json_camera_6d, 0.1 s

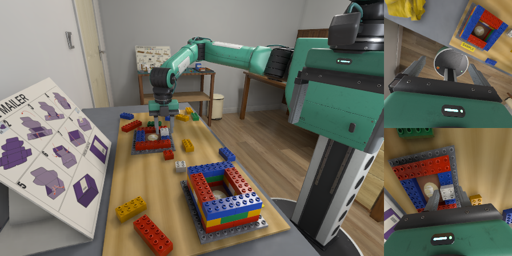R -111 9 775, -2 91 42, 98 -7 19, 46. L 226 1 319, -2 91 42, -51 -37 77, 110. Base. Camera 389, 3 -91 -42
{"right": {"position": [-0.111, 0.009, 0.775], "rotation": [-0.204, -0.418, 0.885, 0.979, -0.066, 0.194], "gripper": 0.046}, "left": {"position": [0.226, 0.001, 0.319], "rotation": [-0.859, 0.197, -0.472, -0.511, -0.372, 0.775], "gripper": 0.110}, "base": [0.000, 0.000, 0.000]}

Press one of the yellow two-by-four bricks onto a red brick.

{"right": {"position": [-0.111, 0.006, 0.774], "rotation": [-0.204, -0.418, 0.885, 0.979, -0.066, 0.194], "gripper": 0.046}, "left": {"position": [0.226, 0.001, 0.319], "rotation": [-0.859, 0.197, -0.472, -0.511, -0.373, 0.774], "gripper": 0.110}, "base": [0.000, 0.000, 0.000]}
